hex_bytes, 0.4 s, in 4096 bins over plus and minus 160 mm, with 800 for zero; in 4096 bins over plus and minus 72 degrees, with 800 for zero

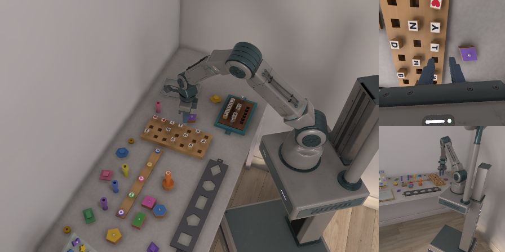R 49 1326 1203, 0 100 0, 21 0 98, 28. Base. Camera 1413, 4 75 66, 100 -5 0

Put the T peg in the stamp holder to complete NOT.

8AC7688EA7FF7F68D6BFC800800800
